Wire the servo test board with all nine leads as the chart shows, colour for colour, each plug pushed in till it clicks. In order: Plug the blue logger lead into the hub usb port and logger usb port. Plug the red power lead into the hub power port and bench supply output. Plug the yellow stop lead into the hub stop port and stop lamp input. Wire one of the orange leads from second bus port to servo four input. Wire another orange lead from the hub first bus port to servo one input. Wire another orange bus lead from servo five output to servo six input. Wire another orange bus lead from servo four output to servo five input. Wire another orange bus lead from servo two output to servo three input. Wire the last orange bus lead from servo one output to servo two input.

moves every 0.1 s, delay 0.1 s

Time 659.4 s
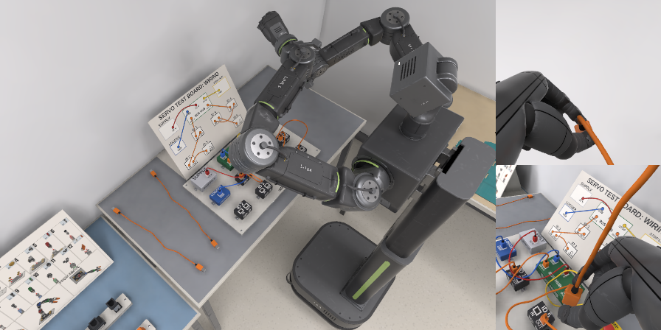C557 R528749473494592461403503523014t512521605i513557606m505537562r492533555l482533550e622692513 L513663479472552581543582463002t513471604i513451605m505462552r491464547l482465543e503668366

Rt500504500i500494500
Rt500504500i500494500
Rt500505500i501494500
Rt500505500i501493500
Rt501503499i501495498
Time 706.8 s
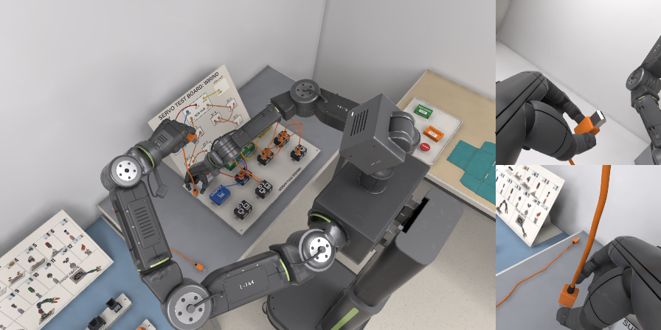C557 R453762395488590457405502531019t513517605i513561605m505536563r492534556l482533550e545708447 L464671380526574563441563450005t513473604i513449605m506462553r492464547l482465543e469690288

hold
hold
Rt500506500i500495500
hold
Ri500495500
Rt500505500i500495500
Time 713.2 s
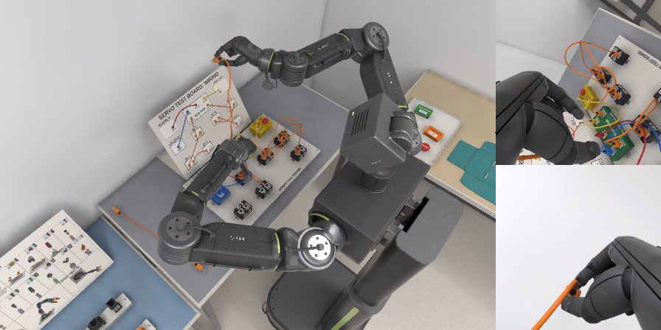C557 R480662440416552517457418538002t513529605i513549606m505538553r491535548l482535543e588673468 L494745415475594522435500424019t512483605i513438606m506465557r492464550l482466546e461687322

Lr500500503l501501503
Lm500499502r500500502
hold
L500498498500499500500r500500501l500500501
L497494495500496498500r500500501
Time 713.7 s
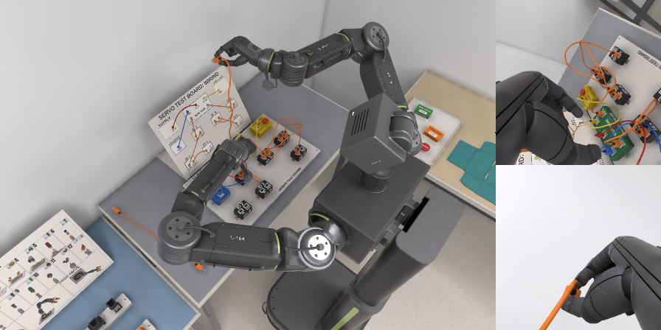C557 R480662440416552517457418538002t513529605i513549606m505538553r491535548l482535543e588673468 L494745415475594522435500424022t512485605i513437606m506463562r492466554l482467549e461687322

L493489491500492495500
L488485488500488492500r500501501
L484484488500484489500
L482488492499481487500
L482493497499480486500
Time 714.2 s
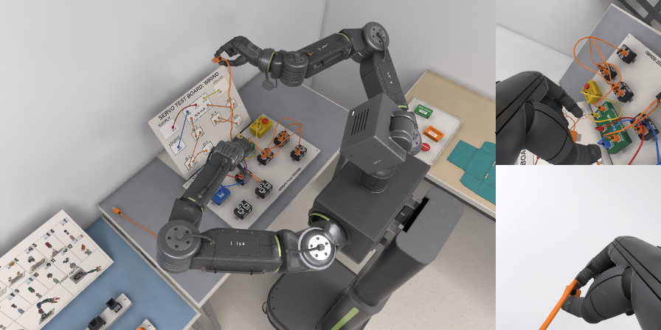C557 R480662440416552517457418538002t513529605i513549606m505538553r491535548l482535543e588673468 L490741412479596520444505417022t512485605i513437606m506463562r492466555l482467550e462687316

L482498502499480486500
L482501504499480486500e500501498
L482502505499480487500
L482502505500479487500
L482502505500479487500
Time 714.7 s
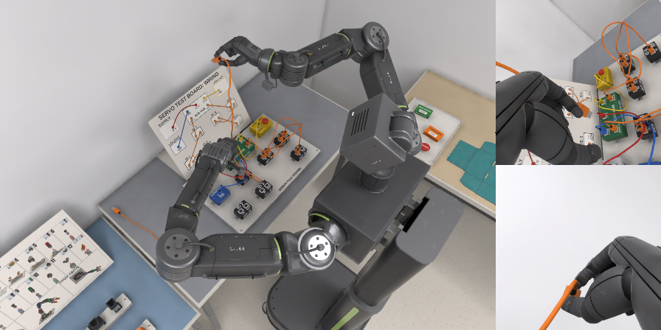C557 R480662440416552517457418538002t513529605i513549606m505538553r491535548l482535543e588673468 L483740412494599514471512405022t512485605i513437606m506463562r492466556l482467550e462688312

L482502505500479487500
L482503505499480486500
L482503505499480486500
L482503505499480486500
L483503505500479487500
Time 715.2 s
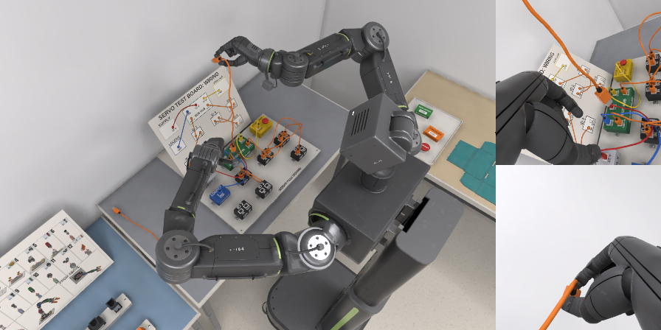C557 R480662440416552517457418538002t513529605i513549606m505538553r491535548l482535543e588673468 L476741414509599513501513401022t512485605i513437606m506463562r492466556l482467550e461690312

L485503505500479487500
L488504505500479487500
L494507506499480487500e499500506
L499509507499480487500e499499509
L504511508499480487500e499499512
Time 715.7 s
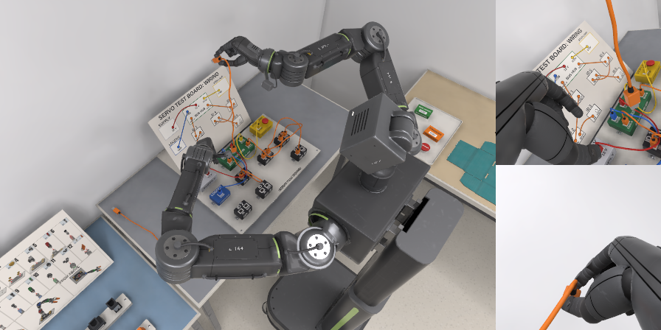C557 R480662440416552517457418538002t513529605i513549606m505538553r491535548l482535543e588673468 L470743417524596517532509406022t512485605i513437606m506463562r492466556l482467550e461691313

L506511508500482488500
L506509506500485490500
L505506504500490493500
hold
L502501500
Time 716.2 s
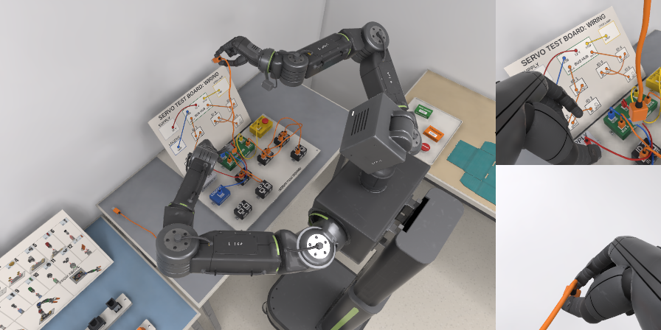C557 R480662440416552517457418538002t513529605i513549606m505538553r491535548l482535543e588673468 L472747420534591523554501416022t512485605i513437606m506463562r492466556l482467550e461692316

L502500500500499500500
hold
hold
hold
hold
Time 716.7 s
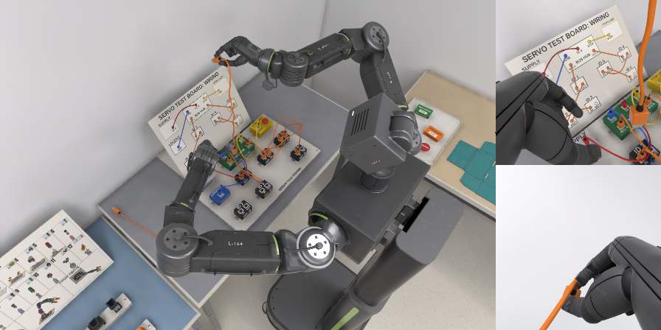C557 R480662440416552517457418538002t513529605i513549606m505538553r491535548l482535543e588673468 L472747420535591524556500417022t512485605i513437606m506463562r492466556l482467550e461692317

hold
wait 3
L503500501500502500500t500497499i500504499
L505500503500505501500t501490498i501510498m500500499r500500499l500500499
L508501506501510502500t500497500i500504500m499500500r499500500l501500500
L511501509502515503500t500502501i500497501l501500500
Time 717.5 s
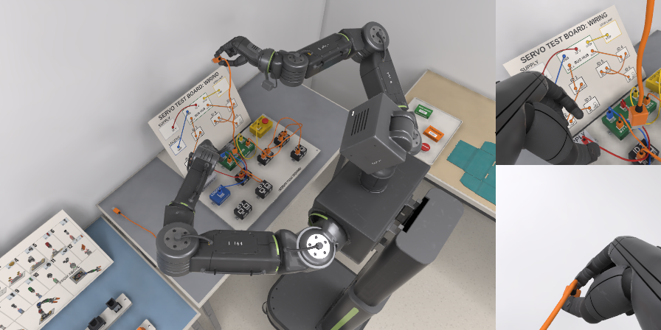C557 R480662440416552517457418538002t513529605i513549606m505538553r491535548l482535543e588673468 L473747420535591523554500416016t513481604i513441605m506463562r492466555l482467550e461692317

L515501511502518503500i499495501m500500501
L517501511502519503500
L518501511501516502500
L520501510501512502500r501500500
Rt501513495i503485494r500501499 L521500508e501496515
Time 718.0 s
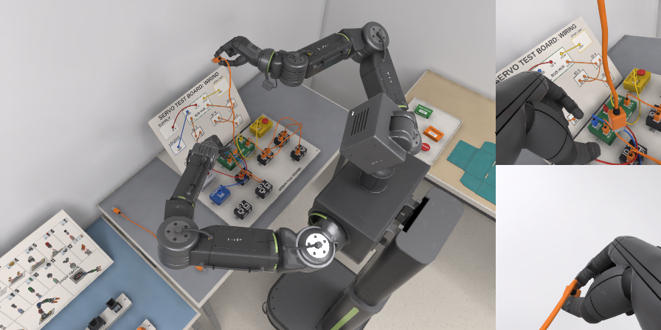C557 R480662440416552517457418538002t513529605i513549606m505538553r491535548l482535543e588673468 L478748424536592517534504406019t513483605i513439606m505463562r491466555l482467550e460693322

L522499507
L518499504
L514500503
hold
hold
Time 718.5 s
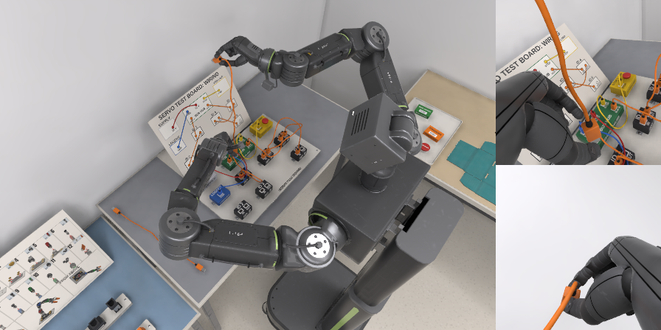C557 R480662440416552517457418538002t512528604i515548605m505538553r491536547l482535543e588673468 L485748427536592515528505404020t513483605i513439606m505463562r492466555l483467550e461692326

hold
hold
Rt503514496i501487495
hold
hold
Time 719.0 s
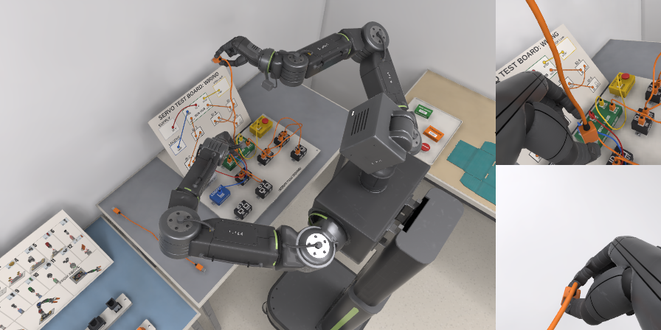C557 R480662440416552517457418538002t512528604i514548605m505538553r491536547l482535543e588673468 L486748427536592515528505404020t513483605i513439606m505463562r492466555l483467550e461692327

Rt504515495
hold
hold
hold
hold
